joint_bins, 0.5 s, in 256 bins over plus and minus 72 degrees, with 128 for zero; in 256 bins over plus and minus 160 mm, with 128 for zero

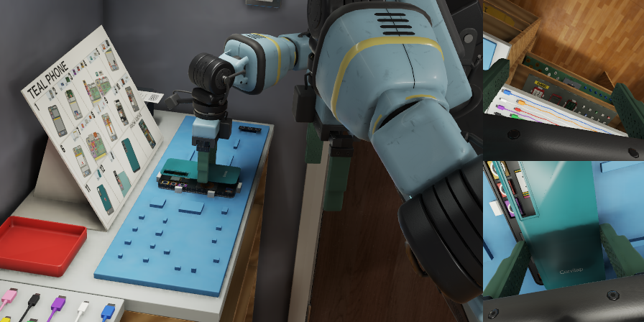R joints 124 79 -96 116 -89 88 52, 426 -414 46, 0 1 -100, -26 -97 0, 75. L joints 160 40 -82 114 -46 106 -97, 330 157 335, 0 0 -100, 0 100 0, 110. Torso joints 378. Base. Camera 538 923 744, -12 -88 -45, -99 10 7

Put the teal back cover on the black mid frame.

127 127 128 128 128 127 130 166 128 128 128 128 128 128 128 255 128 128 128 128
